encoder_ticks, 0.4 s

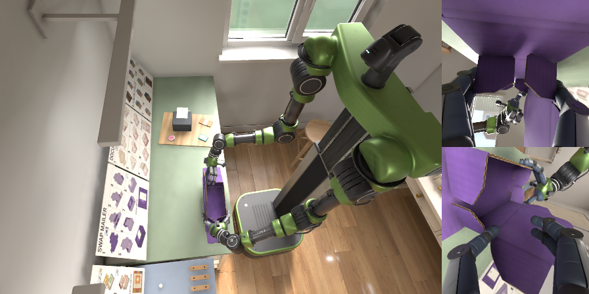R joints 9 -8 86 32 -62 -105, 471 -98 97, 29 89 -35, -25 42 87, 52, tips 0 -36 146, 12 34 147, -12 34 147. L joints 6 -1 67 -107 50 -33, 457 67 39, -9 -80 -59, 99 -10 -1, 119, tips 0 71 146, 12 -64 147, -12 -66 148. Torso joints 776. Base. Camera 591 452 1387, -15 -51 -85, -98 18 6
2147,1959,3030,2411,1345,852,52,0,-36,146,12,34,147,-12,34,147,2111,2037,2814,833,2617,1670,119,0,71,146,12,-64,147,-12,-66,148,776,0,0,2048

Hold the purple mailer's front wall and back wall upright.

2113,1952,3116,2275,1253,979,18,0,-15,141,12,18,144,-12,18,144,2110,2038,2813,833,2619,1667,104,0,61,149,12,-46,150,-12,-61,150,776,0,0,2048
